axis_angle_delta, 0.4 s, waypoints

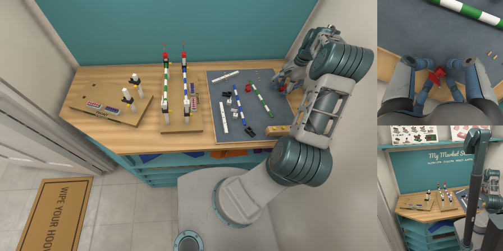R 578 -355 27, 0 0 -100, 96 -28 0, 48, tips 0 -34 157, 33 0 157, 0 33 157, -35 0 157. Base. Camera 7 159 673, 50 -3 -87, -5 -100 0

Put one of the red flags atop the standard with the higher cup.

position: 0.0 0.0 0.1; rotation: -0.08 -0.23 0.97 0.5; gripper: 3.6; thumb: 0.0 0.6 0.0; index: -0.8 0.0 0.0; middle: 0.0 -0.8 0.0; ring: 0.6 0.0 0.0
base: 0.0 0.0 0.0
